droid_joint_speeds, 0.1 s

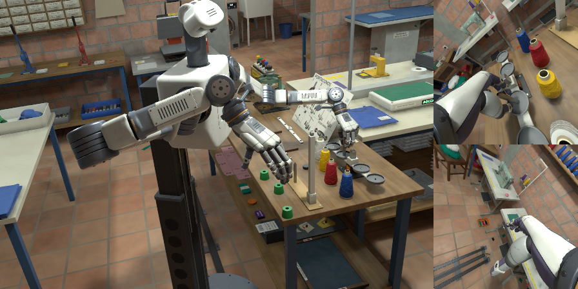R joints 65 110 -39 135 -91 78 -132, 358 -419 476, 0 0 -100, 96 -29 0, 96, tips 15 -12 123, 21 106 124, 4 106 125, -13 107 122, -28 104 102. L joints 20 49 -8 68 82 -73 -68, 529 469 113, 0 1 -100, -63 78 0, 18, tips 14 -30 124, 24 -62 125, 6 -63 126, -10 -41 65, -22 -39 59. Torso joints 830. Base. Camera 549 -1262 976, -31 84 -44, 95 30 -10

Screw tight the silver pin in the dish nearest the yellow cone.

[0.00, 0.00, 0.01, 0.01, 0.01, 0.01, 0.00, 0.00, 0.000, 0.000, 0.000, 0.000, 0.000, 0.000, 0.000, 0.000, 0.000, 0.000, 0.000, 0.000, 0.000, 0.000, 0.000, -0.65, -0.12, 0.42, 0.83, -1.25, 0.66, 2.37, 0.83, 0.000, 0.000, 0.000, 0.000, 0.000, 0.000, 0.000, 0.000, 0.000, 0.000, 0.000, 0.000, 0.000, 0.000, 0.000, -0.001, 0.000, 0.000, 0.00]
